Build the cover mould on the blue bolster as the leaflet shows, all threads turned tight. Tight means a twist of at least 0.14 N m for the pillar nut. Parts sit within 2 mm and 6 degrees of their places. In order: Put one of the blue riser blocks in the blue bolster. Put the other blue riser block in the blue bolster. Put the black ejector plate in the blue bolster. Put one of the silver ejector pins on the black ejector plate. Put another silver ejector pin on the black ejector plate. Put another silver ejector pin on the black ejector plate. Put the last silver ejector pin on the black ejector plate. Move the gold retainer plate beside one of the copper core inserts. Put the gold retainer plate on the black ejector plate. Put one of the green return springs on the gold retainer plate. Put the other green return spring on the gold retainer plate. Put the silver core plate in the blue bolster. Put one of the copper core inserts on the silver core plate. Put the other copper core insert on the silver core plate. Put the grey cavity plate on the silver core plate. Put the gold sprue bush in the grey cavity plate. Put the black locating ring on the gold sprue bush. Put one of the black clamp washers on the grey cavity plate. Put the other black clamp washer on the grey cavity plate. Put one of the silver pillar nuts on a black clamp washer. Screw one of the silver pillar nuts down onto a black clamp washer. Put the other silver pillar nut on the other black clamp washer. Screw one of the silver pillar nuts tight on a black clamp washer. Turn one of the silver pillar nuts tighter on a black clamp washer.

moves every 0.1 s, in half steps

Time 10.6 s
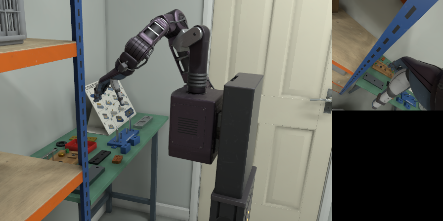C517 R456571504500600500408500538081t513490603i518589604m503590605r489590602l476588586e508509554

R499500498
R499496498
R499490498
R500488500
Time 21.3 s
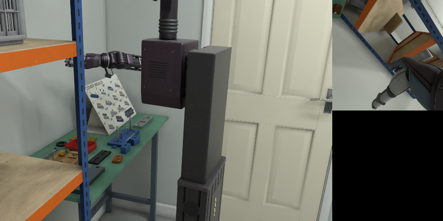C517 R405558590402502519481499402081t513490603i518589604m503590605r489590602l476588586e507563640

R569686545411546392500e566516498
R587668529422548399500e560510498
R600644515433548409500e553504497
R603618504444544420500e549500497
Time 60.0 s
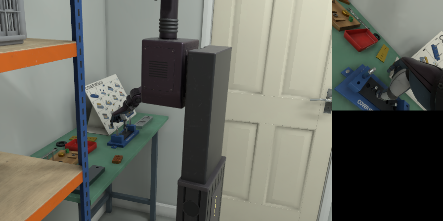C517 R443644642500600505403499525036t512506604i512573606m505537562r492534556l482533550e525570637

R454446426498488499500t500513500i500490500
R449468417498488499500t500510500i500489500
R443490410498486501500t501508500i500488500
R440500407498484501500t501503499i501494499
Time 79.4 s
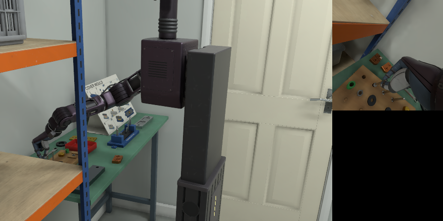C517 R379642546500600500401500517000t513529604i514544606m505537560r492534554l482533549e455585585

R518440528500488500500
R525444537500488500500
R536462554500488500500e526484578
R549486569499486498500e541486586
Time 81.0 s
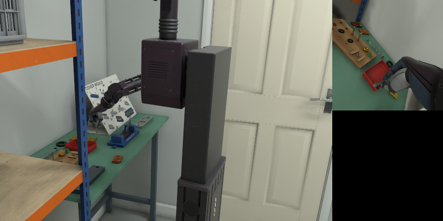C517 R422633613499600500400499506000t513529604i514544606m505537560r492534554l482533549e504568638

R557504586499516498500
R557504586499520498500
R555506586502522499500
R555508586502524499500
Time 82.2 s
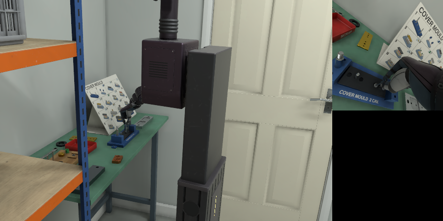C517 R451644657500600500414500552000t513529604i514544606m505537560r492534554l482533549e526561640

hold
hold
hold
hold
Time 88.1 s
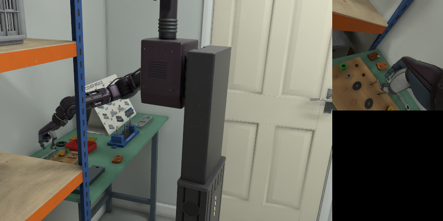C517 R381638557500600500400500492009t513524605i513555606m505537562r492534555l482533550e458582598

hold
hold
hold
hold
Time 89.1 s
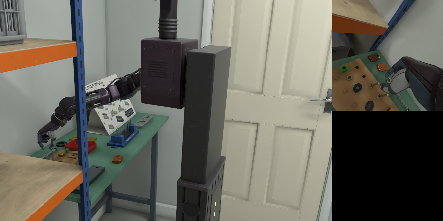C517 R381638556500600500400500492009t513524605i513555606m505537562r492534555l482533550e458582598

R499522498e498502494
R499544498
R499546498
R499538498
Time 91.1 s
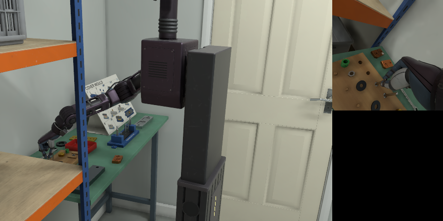C517 R381648556500600500400500492000t513530605i514546606m505537562r492534555l482533550e458585594

Rm500500498
Rr500500498l501500499
hold
R501492498
R501480498
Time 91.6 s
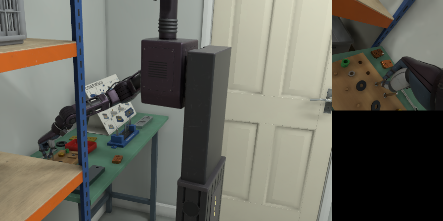C517 R381647556500600500400500492000t513530605i514546606m505537560r492534553l483533549e458585594

R503464503
R510448512502502499500
R518440520502506499500
R525436528500510500500
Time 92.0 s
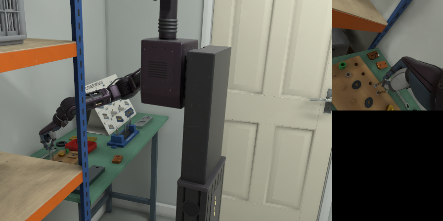C517 R383637559500600500400500495000t513530605i514546606m505537560r492534553l483533549e460582601

R535446544500512500500e525480558
R548466561500518500500e539486564
R556484574500522500500e553496564
R562490580500522500500e561498562
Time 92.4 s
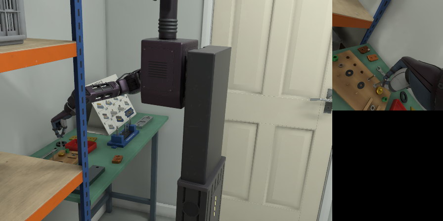C517 R392629572499600500400499508000t513530605i514546606m505537560r492534553l483533549e468579614

R565492582500522500500e566494558
R565492582499524498500e568490556
R563490582499524498500e568486551
R563490584502524499500e572482548
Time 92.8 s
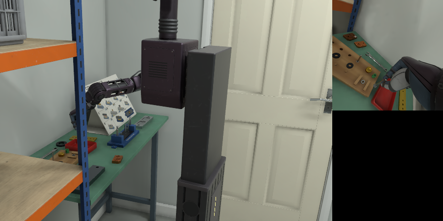C517 R405627588500600500403500523000t513530605i514546606m505537560r492534553l483533549e483577626

R563492582502524499500
R563492582500524500500
R563490584500524500500
R565490583499524498500
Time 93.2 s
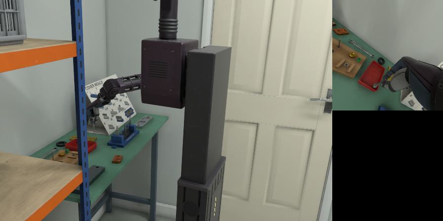C517 R419625607499600500409499540000t513530605i514546606m505537560r492534553l483533549e500572635

R565490582499524498500
R563490582502524499500
R560494581502524499500e564456519
R558498579500524500500e558456515
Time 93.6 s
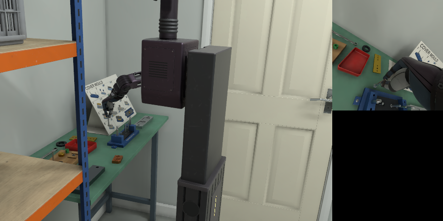C517 R435623628499600500419499558000t513530605i514546606m505537560r492534553l483533549e515564640

R554514572500522500500e550470507
R549540563500518500500e535486500
R539562551500514500500
R527572538502512499500
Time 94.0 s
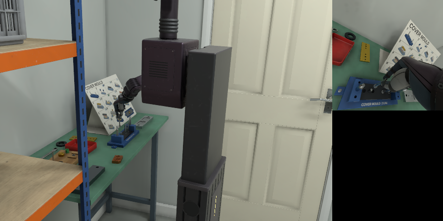C517 R445631642499600500428500569000t513530605i514546606m505537560r492534553l483533549e523560640

R519570524502508499500
R509554510500504500500
R503534503
hold
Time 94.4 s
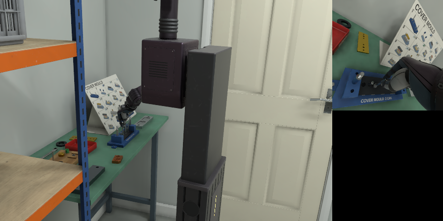C517 R448644646500600500431500572000t513530605i514546606m505537560r492534553l483533549e523565639

hold
R499498498
hold
hold
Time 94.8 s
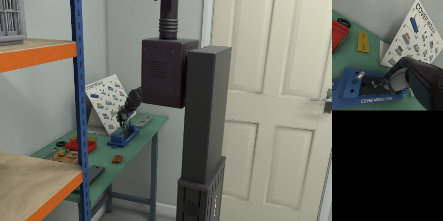C517 R448644646499600500431500572000t513530605i514546606m505537560r492534553l483533549e522566639

hold
hold
R498498499
hold
hold
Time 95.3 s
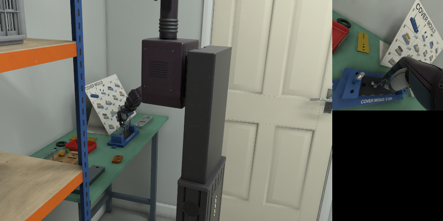C517 R448644646499600500431500572000t513530605i514546606m505537560r492534553l483533549e522566639

hold
R501500496503500503500
R501500496505500505500
R501500496508500506500
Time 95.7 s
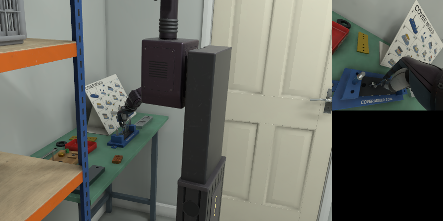C517 R448644646498600502431497572000t513530605i514546606m505537560r492534553l483533549e523566639

R501500496506500507500
R501502498503500503500
hold
R500504500
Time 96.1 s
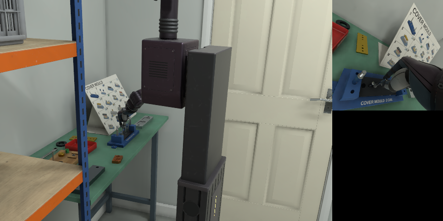C517 R448644646495600505431493572000t513530605i514546606m505537560r492534553l483533549e523567638

R498504501
R500504500
R499502498
hold
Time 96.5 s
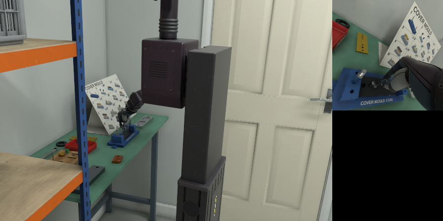C517 R448645646495600505431493572000t513530605i514546606m505537560r492534553l483533549e523567638

R499500498
hold
hold
R499502498
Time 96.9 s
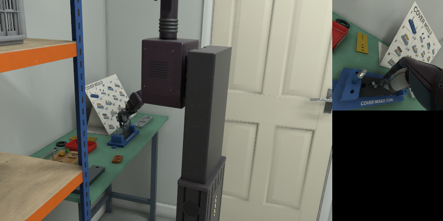C517 R448645646495600505431493572000t513530605i514546606m505537560r492534553l483533549e523567638

R499504498t501502499i500498499
Rt500501500i500499500
Rt500499500i500501500
Rt500497500i500503500
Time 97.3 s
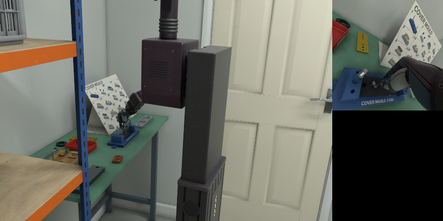C517 R448646646495600505431493572000t513530605i514546606m505537560r492534553l483533549e523568638

Rt500495500i500505500
Rt500492500i499512499m500500501r500500501l500500501
Rt500495500i499510499
Rt500499500m500500501r500500502
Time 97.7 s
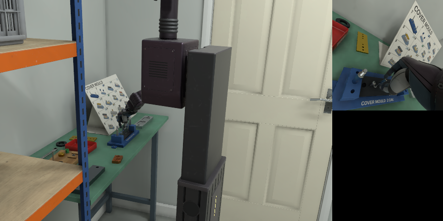C517 R448646646495600505431493572010t512522605i513553606m505537561r492534554l482533549e523568638

Ri499502500m500500501
hold
Rt500501500
hold
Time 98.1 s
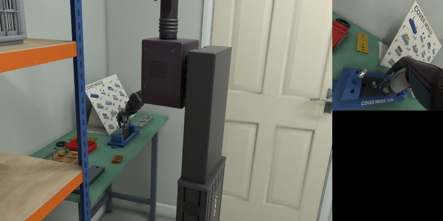C517 R448646646495600505431493572010t513524605i513555606m506537562r492534555l482533550e523568638

hold
hold
hold
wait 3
R499484498
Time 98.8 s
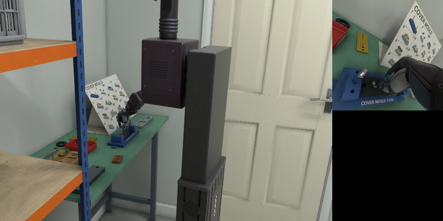C517 R448646646495600505431493572009t513524605i513555606m506537562r492534555l482533550e523568638

R498470494
R488460480500494500500
R474452468500490500500
R459450449499484498500
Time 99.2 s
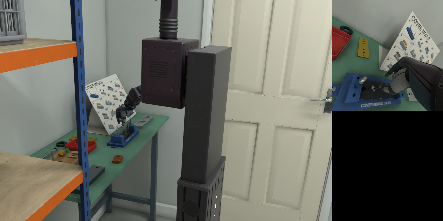C517 R445638643495600505428493569009t513524605i513555606m506537562r492534555l482533550e523565639

R446456432501480498500
R437476422501476498500e451518497
R432494415499474496500
R429502412499472496500
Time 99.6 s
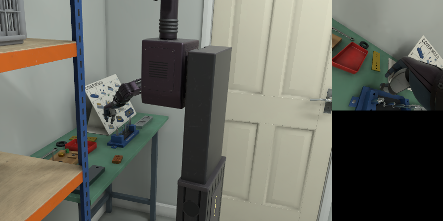C517 R432632627496600504417495556009t513524605i513555606m506537562r492534555l482533550e513569638

R429506412499472498500
R432508413499474498500
R431506411498472499500e427526471
R429506412498472499500e424520467
